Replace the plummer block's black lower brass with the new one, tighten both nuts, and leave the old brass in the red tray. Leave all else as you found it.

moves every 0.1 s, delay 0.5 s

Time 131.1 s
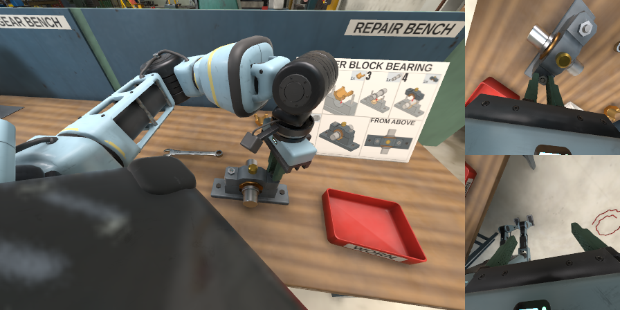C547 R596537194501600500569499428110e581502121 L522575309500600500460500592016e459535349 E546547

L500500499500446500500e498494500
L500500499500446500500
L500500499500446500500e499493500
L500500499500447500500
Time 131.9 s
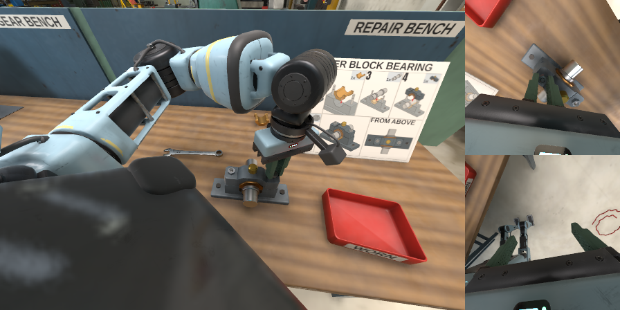C547 R596537194501600500569499428110e581502121 L522575309500600500416500446016e458530349 E546547

L500500500499447500500e500493498
L500500500499447500500
L500500500500447500500
L500500500500447500500e498493499
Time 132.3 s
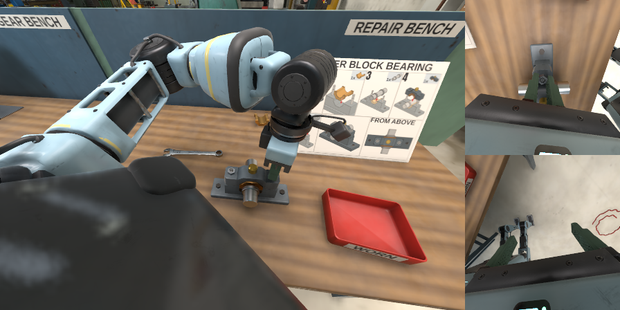C547 R596537194501600500569499428110e581502121 L522575309500600500471500404016e457528348 E546547

L500500500500446500500
L500500500500446500500
L500500500500447500500e499491498
L500500500500447500500
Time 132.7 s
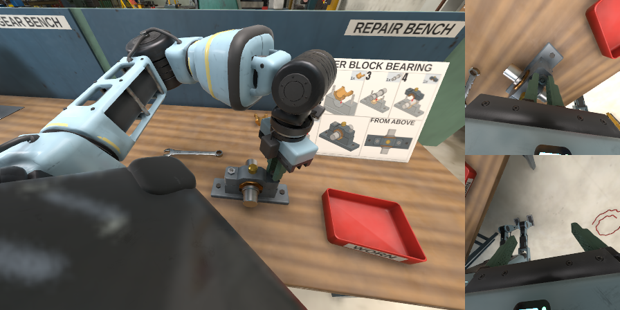C547 R596537194501600500569499428110e581502121 L522575309500600500549500413016e457525348 E546547

L500500500500450500500
L500499501500469500500
L500498501
L500496500
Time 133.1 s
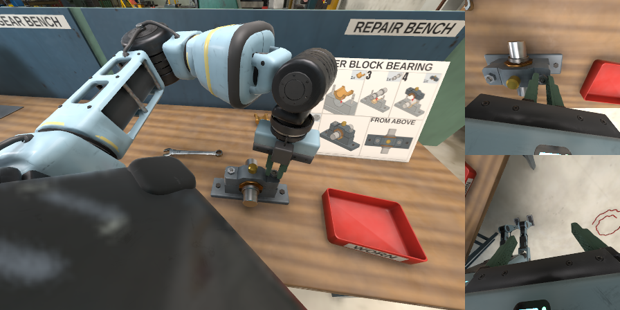C547 R596537194501600500569499428110e580502121 L522574309500600500597500476016e456522348 E546547

L500494500
L500496500500500500500
hold
hold
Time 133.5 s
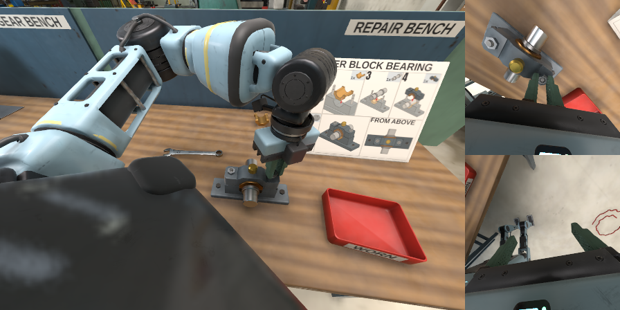C547 R596537194501600500569499428110e580502121 L522574309500600500594500533016e456520347 E546547

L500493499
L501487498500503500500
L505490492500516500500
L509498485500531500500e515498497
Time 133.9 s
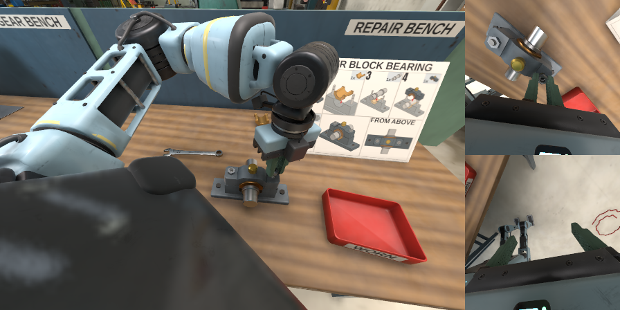C547 R596537194501600500569499428110e581502121 L523573309500600500594500533016e456519347 E546547

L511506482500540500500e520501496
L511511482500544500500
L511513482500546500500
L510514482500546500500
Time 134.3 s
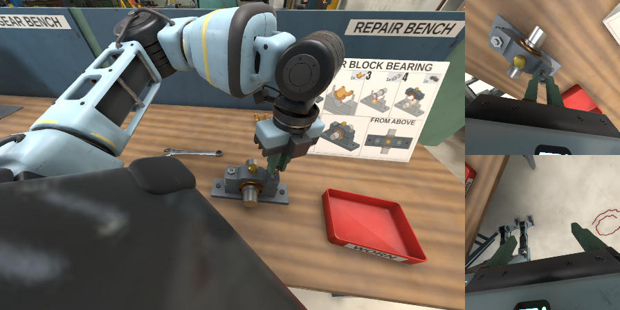C547 R596537194501600500569499428110e581502121 L523569308500600500596500528017e456518346 E546547

L510514481500546500500e522511495
L511514481500547500500e522510494
L511514483499547500500e520510494
L509515484499546500500
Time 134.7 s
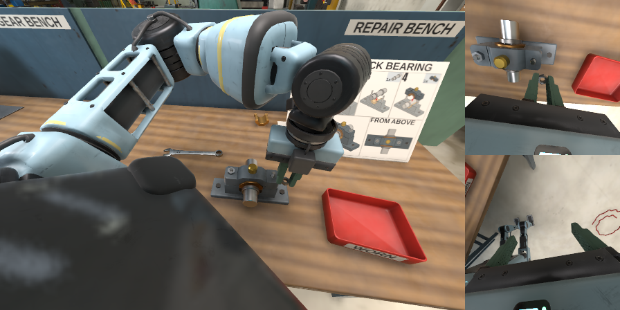C547 R596537194501600500569499428110e580502121 L528572300500600500594500467016e464519345 E546547

L508518486500546500500
L507520487500546499500
L506522490500546499500e511513496
L504523493500545500500
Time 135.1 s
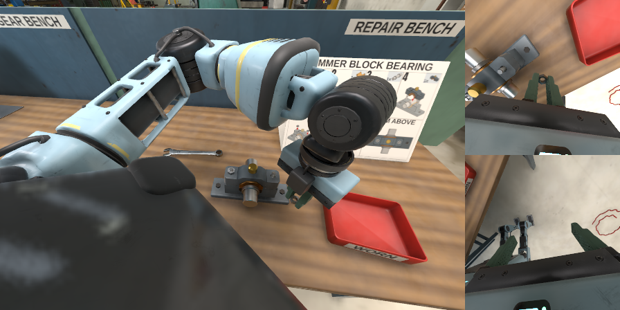C547 R596537194501600500569499428110e580502121 L532578292500600500550500413016e474524343 E546547

L502523496500534500500
L500522499500521500500
L500517500500510500500
L500511500500503500514
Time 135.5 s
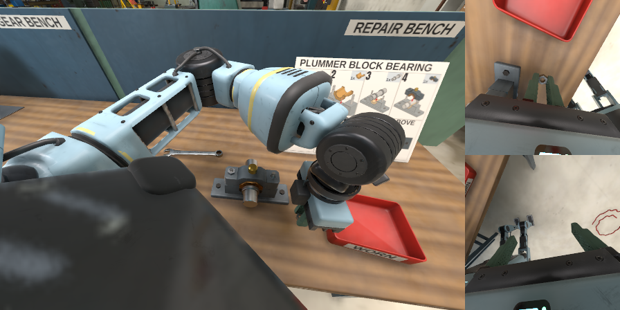C547 R596537194501600500569499428110e581502121 L536587286500600500482500402016e481531341 E546547

hold
L500501499
hold
hold
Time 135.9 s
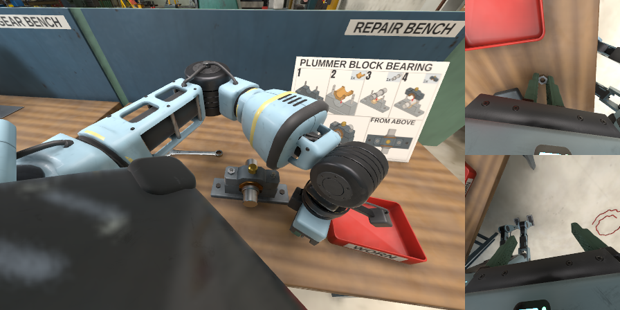C547 R596537194501600500569499428110e581502121 L537596285500600500441500419016e484537340 E546547

hold
L500491500
L500480500
L500470500
L500463501500501500497e498478499
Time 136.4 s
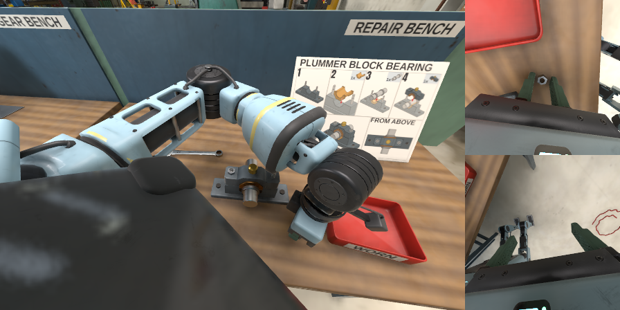C547 R596537194501600500569499428110e581502121 L537598284500600500441500420030e484538340 E546547

L500456501500505500500e497473499
L497454502500513500500
L489460508500528500500
L479470514500542501500
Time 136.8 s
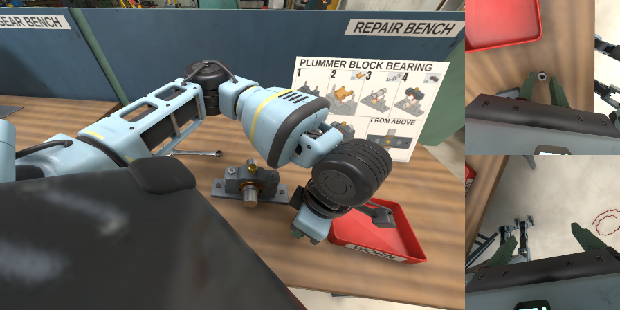C547 R596537194501600500569499428110e581502121 L537593284500600500441500420030e484536340 E546547

L472482519500548501500
L467493523500549500500e463506516
L465499524500549500500
L465500523500549500500
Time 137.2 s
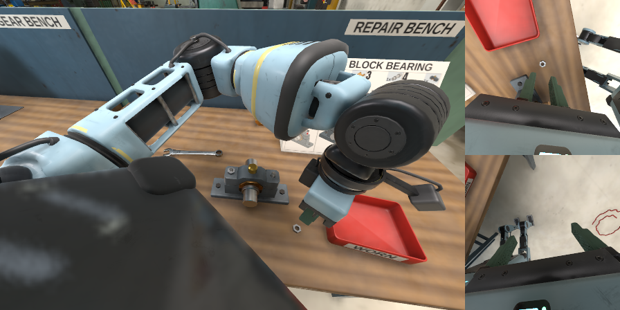C547 R596537194501600500569499428110e580502121 L536573285501600500429500430027e482526340 E546547

L465501524500549501500
L465500524500548501500e456510508
L467500523500547500500e453500504
L470500520500543500500e456500501
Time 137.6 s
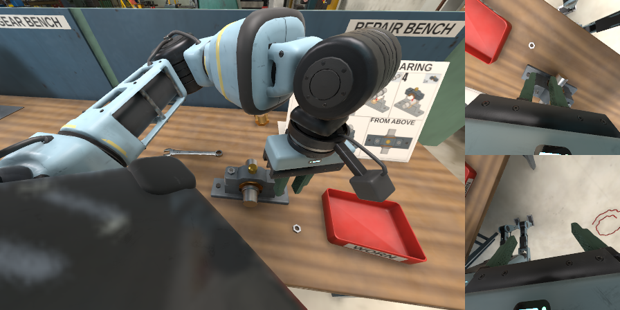C547 R596537194501600500569500428110e581503121 L523567294501600500400501494027e470526345 E546547

L476500516500534500500
L482501512500524500500
L490502507500512501500
L496503503500504501500
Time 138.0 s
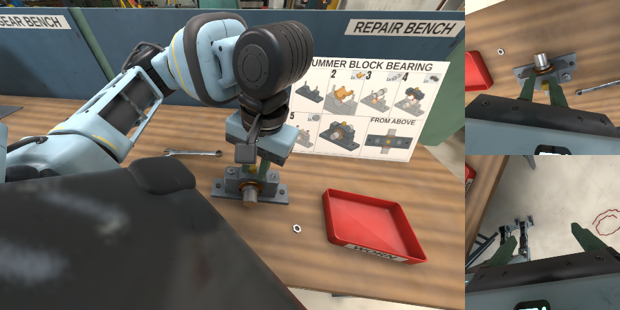C547 R596537194501600500569500428110e580502121 L507566305500600500422500563027e451531350 E546547

hold
hold
hold
hold
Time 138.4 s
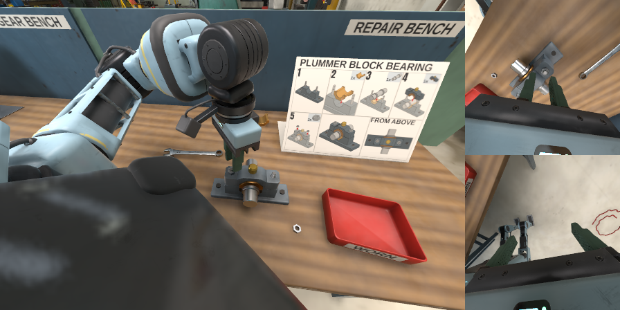C547 R596537194501600500569500428110e581502121 L497567311500600500458500591027e435533350 E546547

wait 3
L500505500500500499494
L500510500500501499500
L500514500
L500514501
L500512500
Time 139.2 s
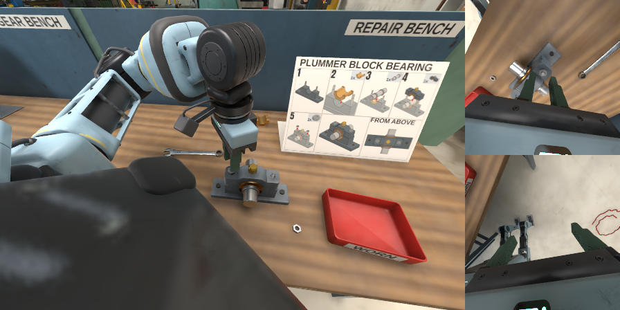C547 R596537194501600500569499428110e581502121 L497568311500600500459500591027e434534350 E546547

L500509500
hold
hold
L500500500500500500479
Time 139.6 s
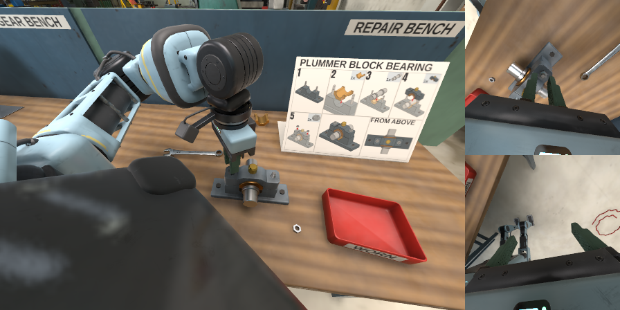C547 R596537194501600500569499428110e581502121 L497572312500600500460500592021e433536350 E546547

hold
hold
hold
hold
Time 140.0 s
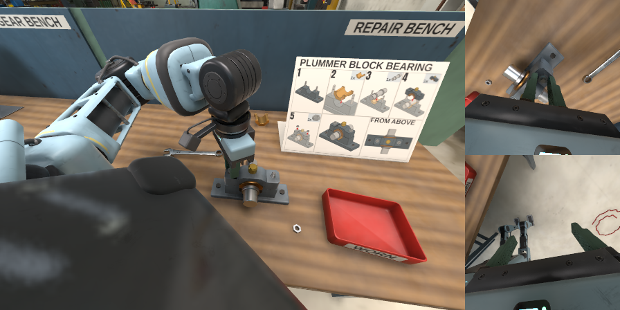C547 R596537194501600500569499428110e581502121 L497575312500600500460500592021e432538350 E546547

hold
L500500500500479500500
L500500500500457500500e499494499
L500500500500449500500
L500500499500449500500
L500500499500449500500
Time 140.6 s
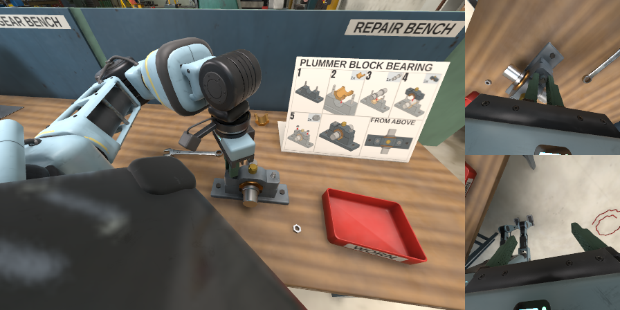C547 R596537194501600500569499428110e581502121 L497575312500600500460500591016e432538350 E546547

L500500499500450500500e499496500
L500500499500450500500
L500500499500449500500
L500500499499449500500e499495499
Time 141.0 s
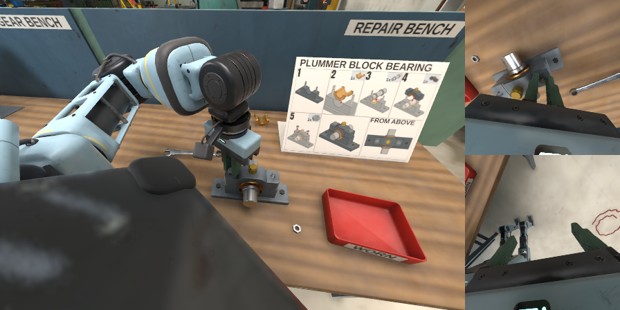C547 R596537194501600500569499428110e581502121 L497576312500600500420500560016e432537350 E546547

L501500499499449500500
L501500499500449500500
L501500499500449500500e500495500
L501500500499450500500
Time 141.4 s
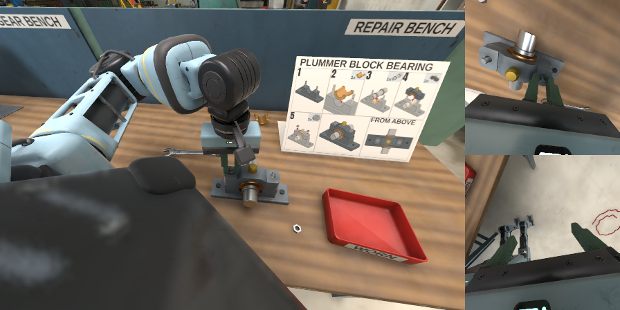C547 R596537194501600500569499428110e580502121 L496575312500600500401500487016e431535349 E546547

L501500500499450500500
L501500500500449500500e499496499
L501500500500449500500
L501500500500449500500
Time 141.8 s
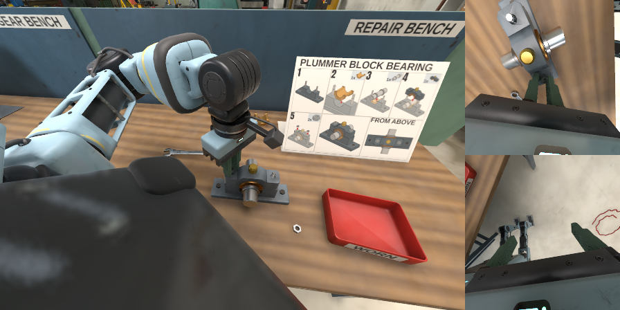C547 R596537194501600500569499428110e581502121 L497575312500600500438501421016e431533349 E546547

L501500500500449500500e500495499
L501500500500449500500
L501500500500449500500
L501500500500449500500
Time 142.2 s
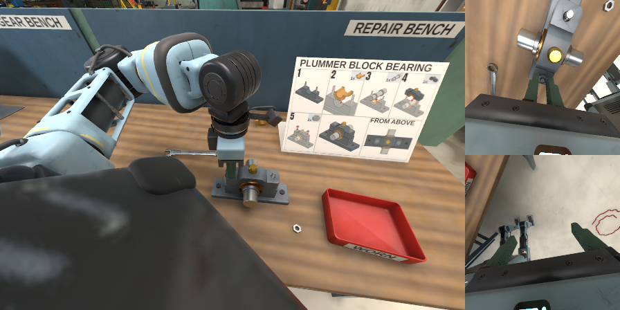C547 R596537194501600500569499428110e581502121 L497575312500600500510500401016e431532349 E546547

L501500501500450500500e499495499
L500500501500450500500
L500500501500449500500
L500500501500449500500e499496499
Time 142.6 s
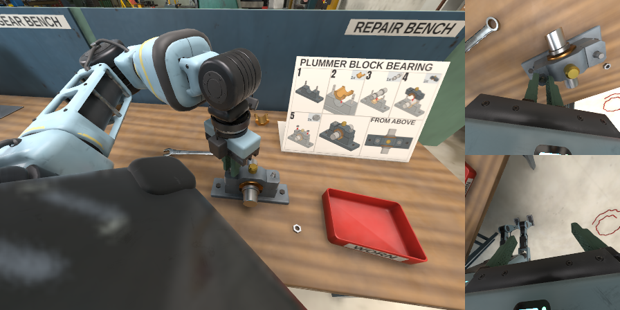C547 R596537194501600500569499428110e581502121 L496575312500600500577500436016e430530349 E546547

L500500501500453500510
L500500501500471500509
L500500501500489500500
hold
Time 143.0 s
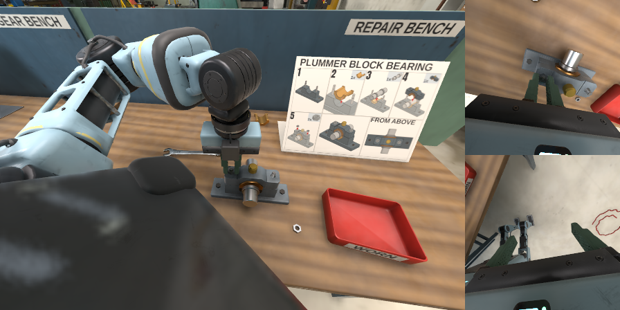C547 R596537194501600500569499428110e580502121 L497575312500600500600500508016e430528349 E546547

L500500499500504500500
L500500499500523500500
L500500500500543500500e500500500
L500500500500551500500
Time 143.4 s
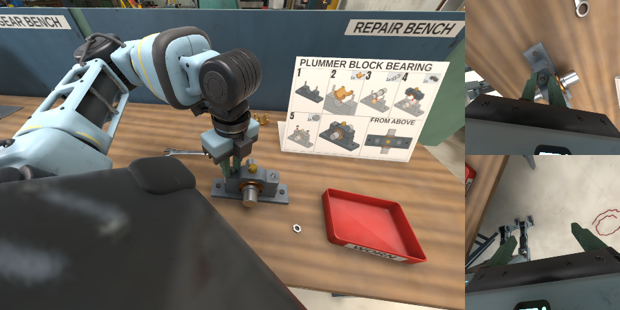C547 R596537194501600500569499428110e580502121 L497575312500600500575500566025e429527348 E546547

L500500500500552500500
L500501500500553500500
L500501500500553500500e500504501
L500500500500553500500
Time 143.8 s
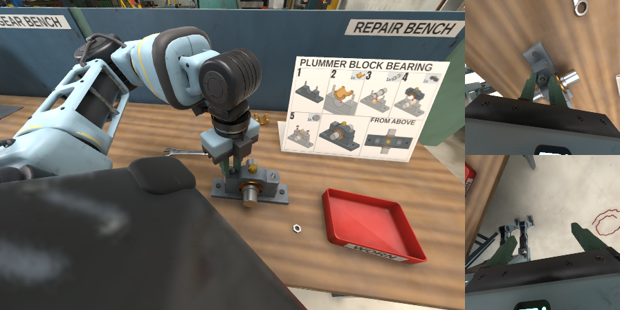C547 R596537194501600500569499428110e580502121 L497575312500600500583500555025e430528348 E546547

L500500499500553500500
L500500500500553500500e501502500
L500501500500553500500
L500500500500553500500
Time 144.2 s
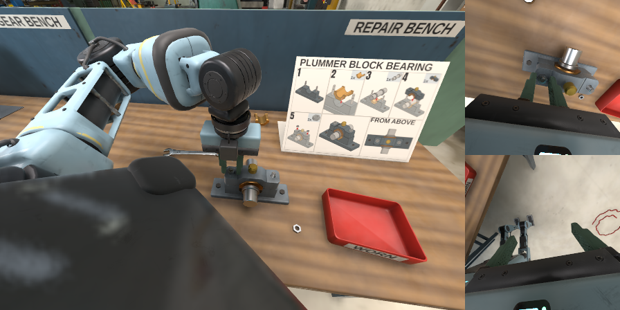C547 R596537194501600500569499428110e580502121 L497575312500600500598500480025e430529349 E546547

L500500500500553500500
L500500500500552500500e501503501
L500500500500552500500
L500500500500553500500
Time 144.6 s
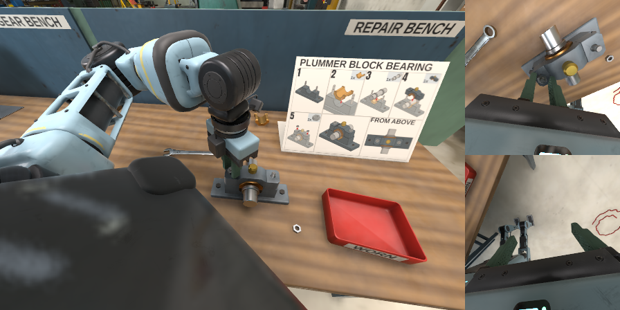C547 R596537194501600500569499428110e580502121 L497575312500600500553500415025e430531349 E546547

L500500500500553500500e502501500
L500501500500553500500
L500500500500553500500
L500500499500553500500
